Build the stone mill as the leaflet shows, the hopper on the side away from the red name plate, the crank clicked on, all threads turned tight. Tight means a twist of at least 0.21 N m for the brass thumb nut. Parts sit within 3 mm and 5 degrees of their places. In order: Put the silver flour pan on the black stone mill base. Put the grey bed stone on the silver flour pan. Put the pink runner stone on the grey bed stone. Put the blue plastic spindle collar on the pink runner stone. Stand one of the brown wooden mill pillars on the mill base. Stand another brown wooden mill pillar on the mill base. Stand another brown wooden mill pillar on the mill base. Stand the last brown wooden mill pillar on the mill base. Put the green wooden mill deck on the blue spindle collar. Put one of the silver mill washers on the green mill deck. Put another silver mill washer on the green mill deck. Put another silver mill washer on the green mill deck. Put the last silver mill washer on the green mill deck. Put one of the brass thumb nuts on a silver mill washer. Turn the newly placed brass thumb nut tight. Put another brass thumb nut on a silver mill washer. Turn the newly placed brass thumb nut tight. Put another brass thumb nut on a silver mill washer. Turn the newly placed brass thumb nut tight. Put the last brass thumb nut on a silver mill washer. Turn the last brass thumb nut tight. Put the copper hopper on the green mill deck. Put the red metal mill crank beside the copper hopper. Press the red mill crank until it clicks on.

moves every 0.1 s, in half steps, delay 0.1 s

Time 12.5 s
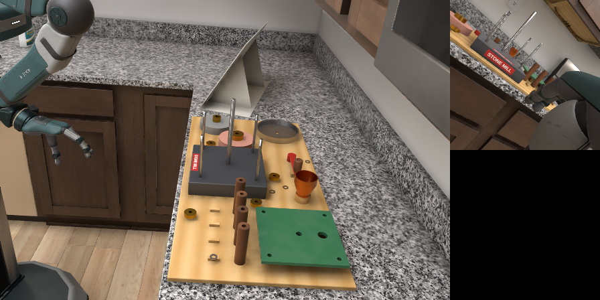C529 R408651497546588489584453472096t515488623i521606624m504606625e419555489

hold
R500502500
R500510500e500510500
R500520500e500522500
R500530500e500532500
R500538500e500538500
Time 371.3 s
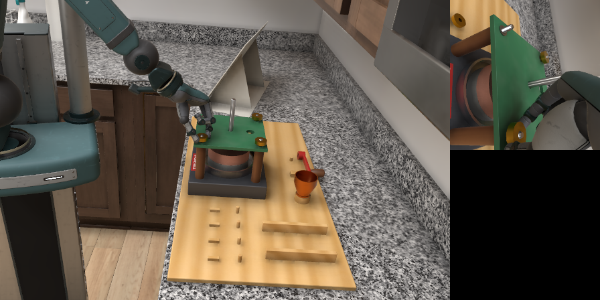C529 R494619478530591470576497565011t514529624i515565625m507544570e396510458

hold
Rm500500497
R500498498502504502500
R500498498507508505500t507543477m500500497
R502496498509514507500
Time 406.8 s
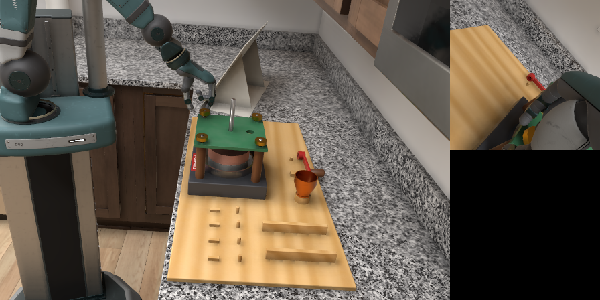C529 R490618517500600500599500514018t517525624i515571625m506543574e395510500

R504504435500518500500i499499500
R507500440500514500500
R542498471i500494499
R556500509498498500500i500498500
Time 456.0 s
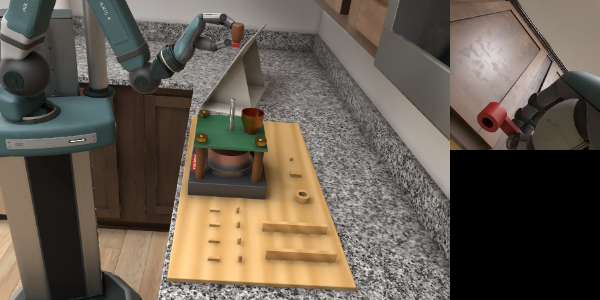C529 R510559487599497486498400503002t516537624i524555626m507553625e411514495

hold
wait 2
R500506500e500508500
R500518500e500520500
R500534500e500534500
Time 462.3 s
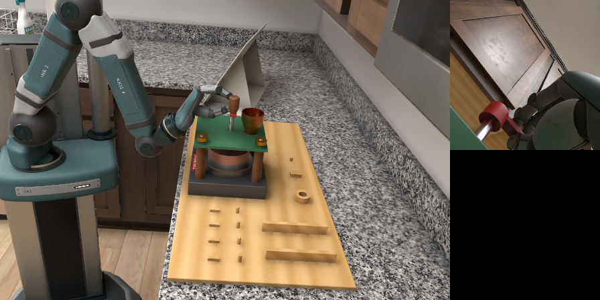C529 R511601486598493482494401508002t515538624i525555626m506554625e422553494

Rt499524489m500488493
Rt499512496i498494498m500494497
Rt500499500i500501500m499500500
Rt500498500i500503500m498502500
Rt500496500i500504500m499504500
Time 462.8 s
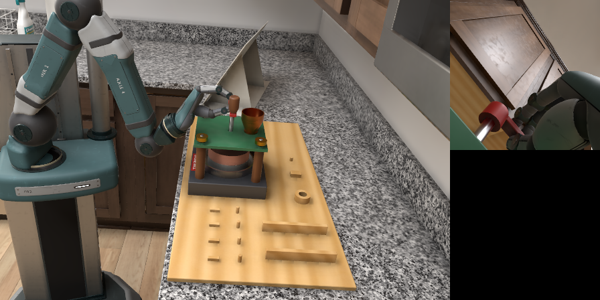C529 R511601486598493482494401508005t516536624i525556626m506555625e422553494

Rt500489500i500513500m500512500
Ri499511499m501512500
Rt500494500i499507499m501508500
Rm501502500
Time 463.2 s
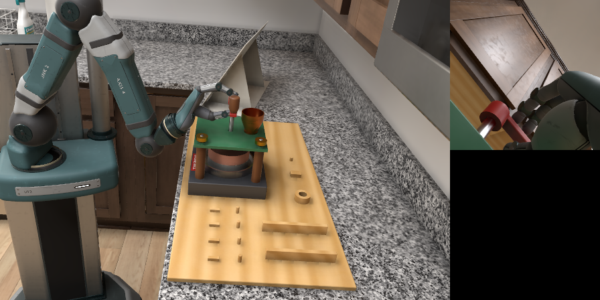C529 R511601486598493482494401509025t516526624i525567626m506566625e422553494

Ri500499500
Ri500499500
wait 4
R494500501
R486502502498502500500
R474500504
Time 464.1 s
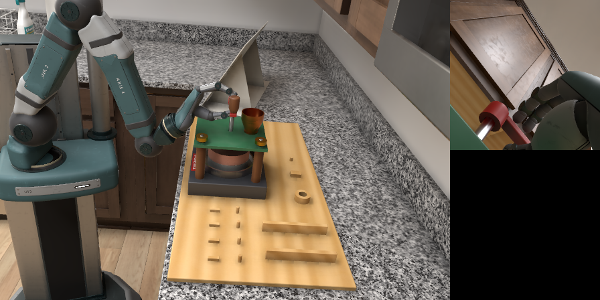C529 R510601486598493482494401509026t516526624i524567625m506567625e422553494

R468498505500500502500
R472490504
R482478503501500504500
R492464503501500508500
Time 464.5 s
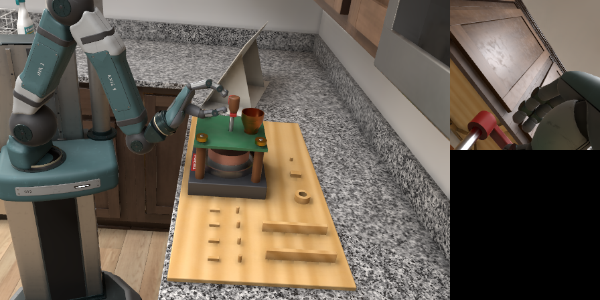C529 R505600487598494482495401509026t516526624i524567625m506567625e418551494

R498452500502500510500
R504454499502500512500
R508462501503498516500
R511472502505498517500
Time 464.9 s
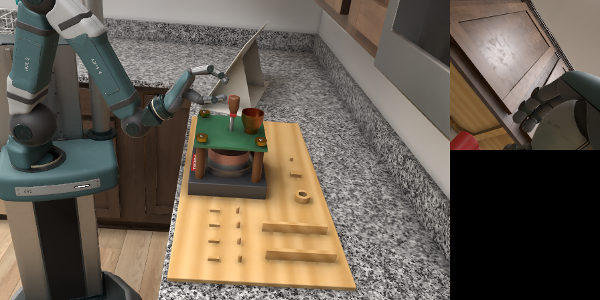C529 R505591487598502482503400508026t516526624i524567625m506567625e403546496

R511480502503498520500
R514488502503498522500
R516492501503498522500
R519494503504498526500
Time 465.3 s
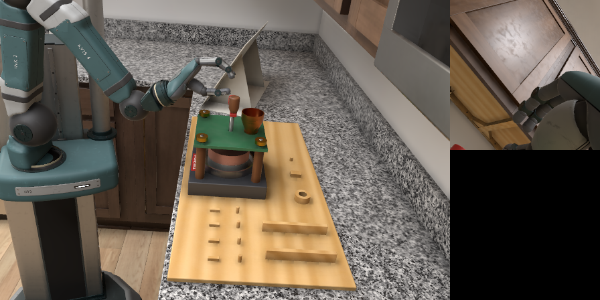C529 R508588488597516484517402505026t516526624i524567625m506567625e390544498

R521492505505498530500
R521492505505498534500
R521494505506498538500
R521496505506498539500
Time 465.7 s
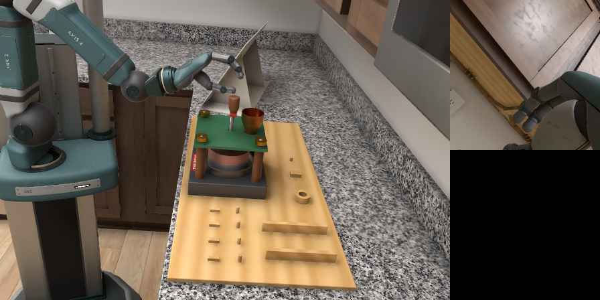C529 R512588488591538486539408502026t516526624i524567625m506567625e381544499

R517496505506498538500
R513498506506498538500
R511498506504498540500
R507498507504498540500
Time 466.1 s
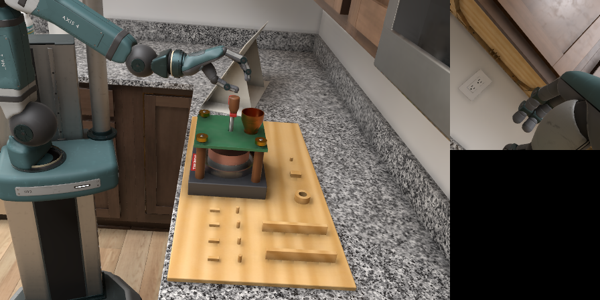C529 R515588490578562489562422499026t516526624i524567625m506567625e375544499

R503500506506498538500
R501504506506500538500
R503504506504500538500
R501504508504500538500
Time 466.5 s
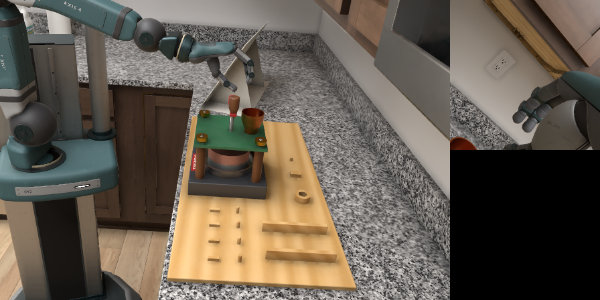C529 R515588491561579492579439498026t516526624i524567625m506567625e375544499

R499504508504500540500
R499506506506500539500
R499506506506500538500
R499506506504500538500
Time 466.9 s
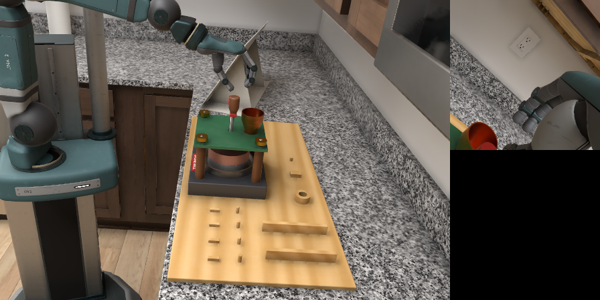C529 R515590493533594496594467496026t516526624i524567625m506567625e381544498

R497506505504500538500
R497506505505502534500
R497506505504502526500
R498504502503502520500
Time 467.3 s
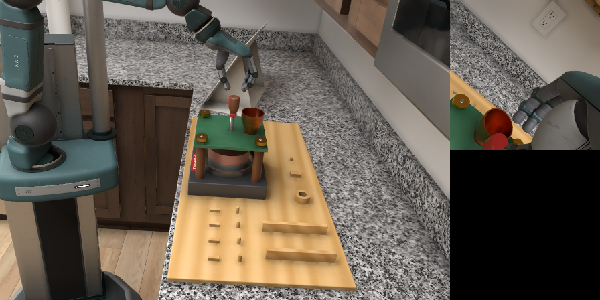C529 R513592494508600499599492495026t516526624i524567625m506567625e390544498

R498502500502500514500
R500502500
R500500500500500502500
hold
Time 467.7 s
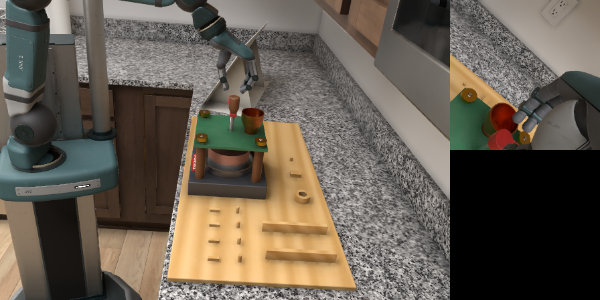C529 R513592494500600500600500494026t516526624i524567625m506567625e395545498

R500500500
hold
Rt505503500i500506501m500501500
Rt530517496i502526500m500517504
Rt547536483i503553490m500539503
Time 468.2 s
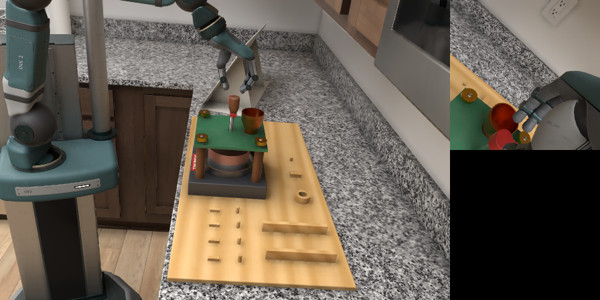C529 R513592494500600500600500494026t519528624i524570626m506568625e395545498

Rt545552467i502560478m499568489
Rt518559457i500544478m498563479
Rt492548463i499523484
Rt487525481i500510492m499516488
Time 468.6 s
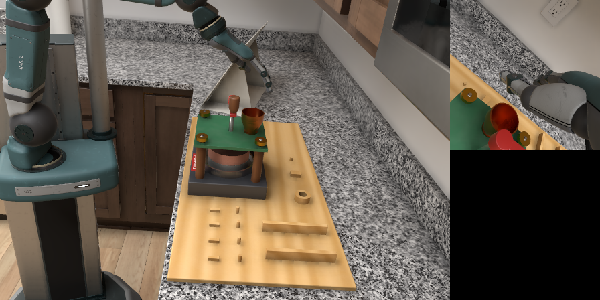C529 R513592494500600500600500494035t571586587i526633606m505639615e395545498

Rt490508495i499501499m499507494
Rt498492506i493477517m499478513
Rt494477512i490443527m499429514
Rt483463511i492420520m501402481
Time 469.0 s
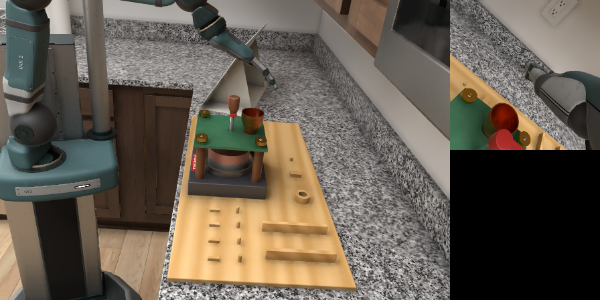C529 R513592494500600500600500494018t557598580i522627612m504635617e395545498

Rt470455500i498432506m502423453
Rt471462494i501461497m502465454
Rt482479493m501493477
Rt491490497i500496499
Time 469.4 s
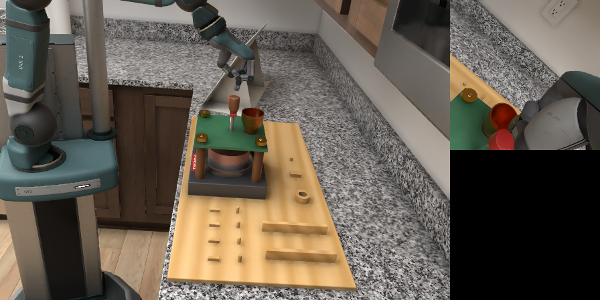C529 R513592494500600500600500494000t529550585i517551626m506544578e395545498

Rt496498497
R500506500t497498499m500500499
R500516500t499499498
R500524500t499499499
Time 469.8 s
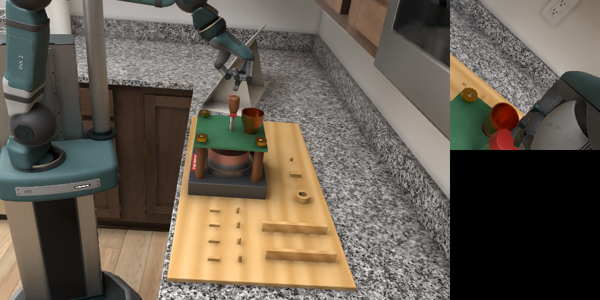C529 R513593494500600500600500494000t522545581i517549625m506544575e395545498

R498526500
R498524500
R498522500
R498528500
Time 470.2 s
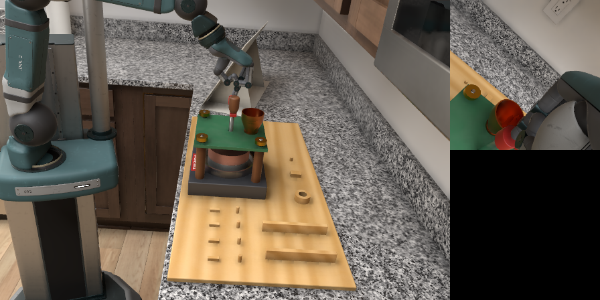C529 R513597494501600500600499494000t521544581i517548624m506544574e395544498

R500534500
R498536500
hold
hold
R498520500i500503501
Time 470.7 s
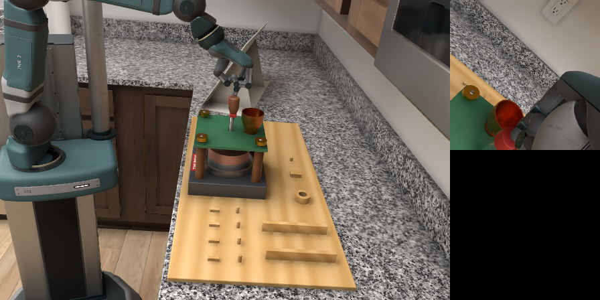C529 R513597494503600500600497494000t521544581i517546624m506544574e394544498

R496502499
R491472493
R481440483500504502500
R459426462500510500500
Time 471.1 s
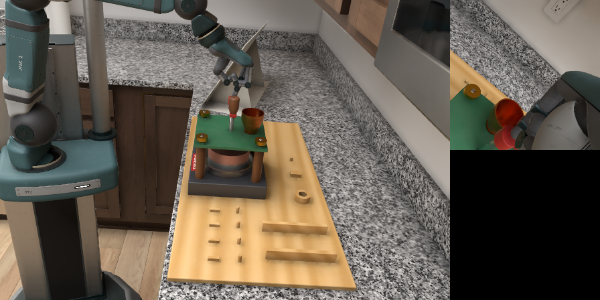C529 R512595494500600500600500494000t521544581i517549625m506544574e394545498

R442434442500514500500i500499500
R433446434500516500500
R430454432500518500500
R438464439500518502500
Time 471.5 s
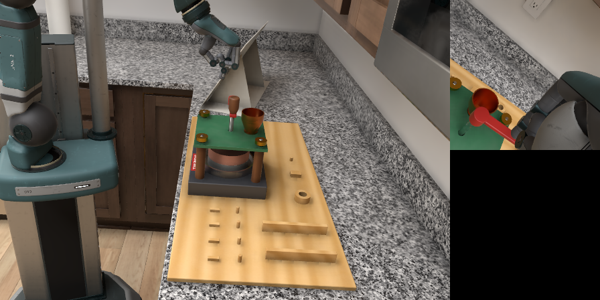C529 R502581484501600500599499485000t521544581i517548625m506544574e386544498

R449472449500514502500
R468482463498510500500
R480490475498506500500
R490494485
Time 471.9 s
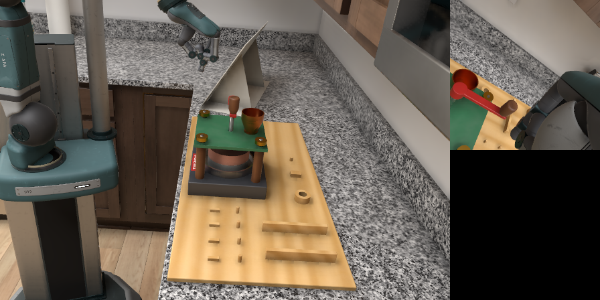C529 R491575474501600500597499474000t521544581i518547624m506544574e379544500

hold
hold
hold
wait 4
Rt500500502i499504501m500500501
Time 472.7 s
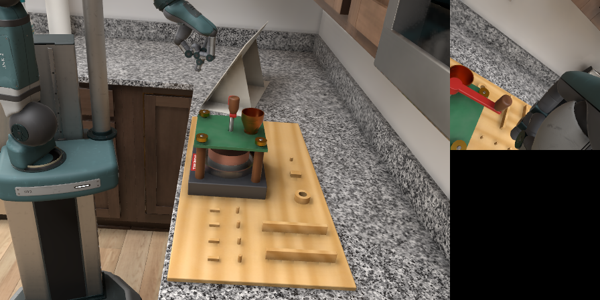C529 R490574472500600500596500473000t521544581i518547624m506544574e378544500

Rt499498517i498518504m500501511
Rt497481538i499537504m499513533
Rt495458541i501550500m498543547
Rt495448525i503538498m498557538
Rt497462507i502528495m499543518
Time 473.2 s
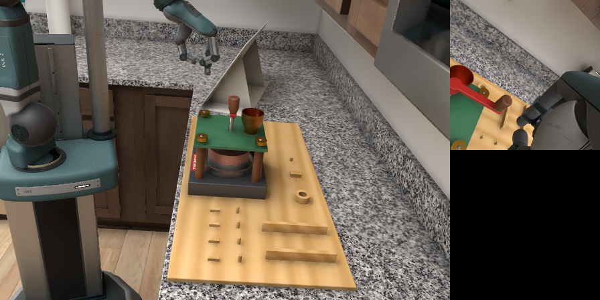C529 R490574472500600500596500473023t518529617i516578629m505555608e378544500

Rt499481498i504514496m500527502
Rt500492498i503507498
hold
Rm500503500
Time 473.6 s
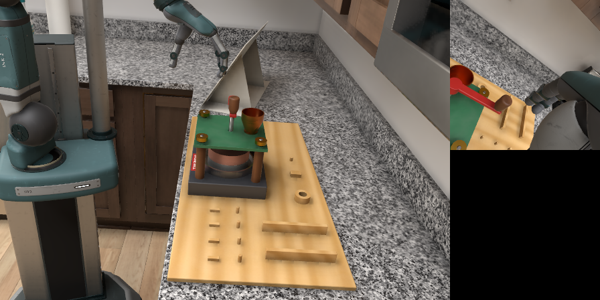C529 R490574472500600500596500473096t515490623i521605624m504604625e378544500

Rt500499500
hold
hold
hold
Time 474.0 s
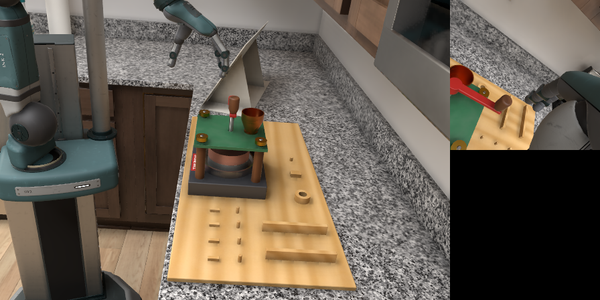C529 R490574472500600500596500473096t515488623i521606624m504607625e378544500

hold
hold
hold
hold
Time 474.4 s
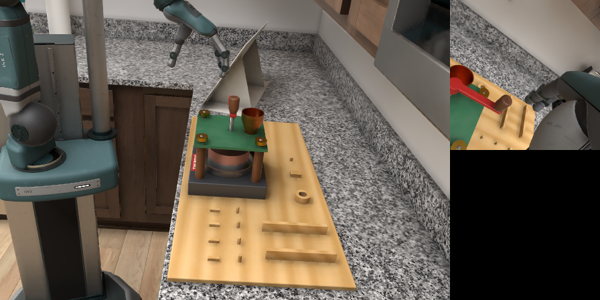C529 R490574472500600500596500473096t515488623i521606624m504607625e378544500

done
